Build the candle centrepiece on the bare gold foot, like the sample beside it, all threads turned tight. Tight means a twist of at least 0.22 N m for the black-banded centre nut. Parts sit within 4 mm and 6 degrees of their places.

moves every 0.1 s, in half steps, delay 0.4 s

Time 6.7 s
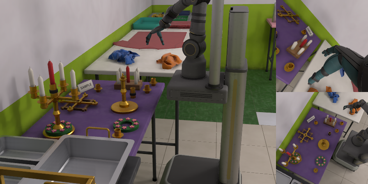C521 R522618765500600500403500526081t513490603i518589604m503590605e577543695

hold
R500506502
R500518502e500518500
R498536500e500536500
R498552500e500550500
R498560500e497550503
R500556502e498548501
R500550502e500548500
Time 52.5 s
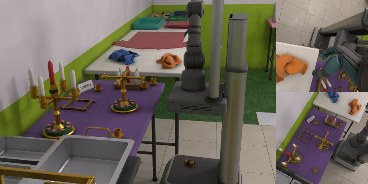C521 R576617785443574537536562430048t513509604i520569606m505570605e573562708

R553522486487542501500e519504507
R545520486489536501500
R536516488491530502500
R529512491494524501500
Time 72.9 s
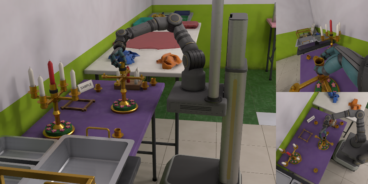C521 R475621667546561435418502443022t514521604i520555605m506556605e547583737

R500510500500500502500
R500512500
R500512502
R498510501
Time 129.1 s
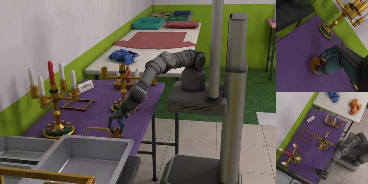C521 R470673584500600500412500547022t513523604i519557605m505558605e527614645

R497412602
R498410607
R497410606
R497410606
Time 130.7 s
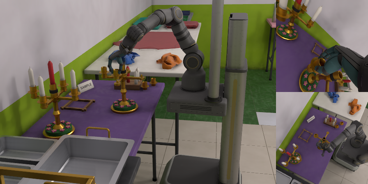C521 R469622642500600500412500547022t513523604i519557605m505558605e542567693

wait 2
R500500500
R502504500501500502500
R502508499
R502510499501500502500
R500510500
R500510502
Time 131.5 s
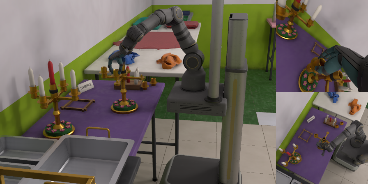C521 R469623642500600500412500547022t513523604i519557605m505558605e542566694

R500510502
R500510502
R500510502
R500512502
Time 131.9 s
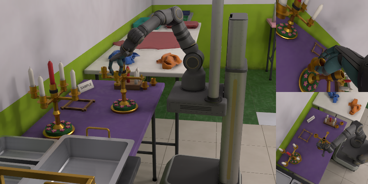C521 R469625642499600501412498547022t513523604i519557605m505558605e542566693

R501512502
R501512502
R500508502
R500498502
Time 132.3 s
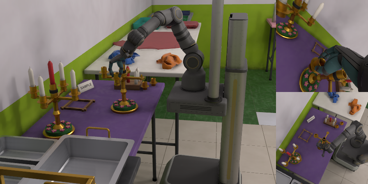C521 R469627642499600501412498547022t513523604i519557605m505558605e541567693

hold
hold
hold
hold
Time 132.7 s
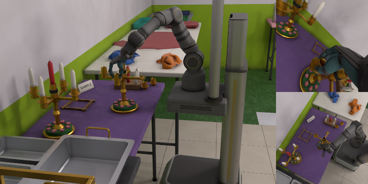C521 R469628642498600501412498547022t513523604i519557605m505558605e541567693

hold
Rt499511497i500495499m500494498
Rt500503500i500498500m500498500
Rt500499500i500501500m500501500
Rt500499500i500501500m500501500
Rt500499500i500502500m500502500
Rt500498500i500503500m500502500
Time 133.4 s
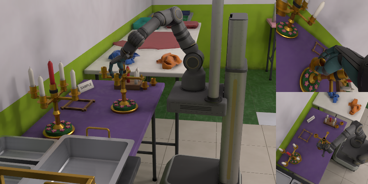C521 R469628642499600501412498547022t512523604i519557605m505558605e541567693

Rt500496500i500504500m500504500
hold
Rt501497500m500501500
Rt501498500i500502500
R499494504t501496500i500503500m500502500
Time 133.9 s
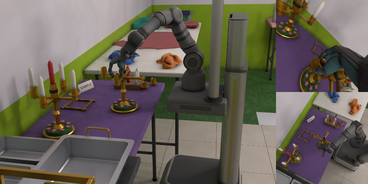C521 R469628642499600501412498547028t512520604i520560605m505561605e541567693

R500476508t500495500i500505500m501504500
R499456520500496500500
R497444555500488500500
R497442588500478498500
R498450609500472498500
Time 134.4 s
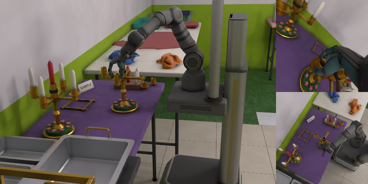C521 R469628642499600501412499547035t513516604i520563605m505563605e541567693

R498458611500472498500e632484415
R500466617502470500500e599500423
R510468628500468502500
R524486636500464502500
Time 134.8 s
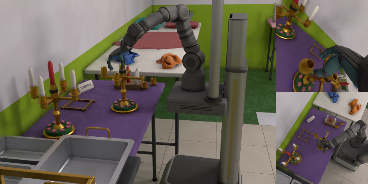C521 R469619650499600501409499541043t513512604i520567605m506567605e552562694

R537510633498460500500
R549534625500460498500
R557550619500460498500
R562562610500462498500
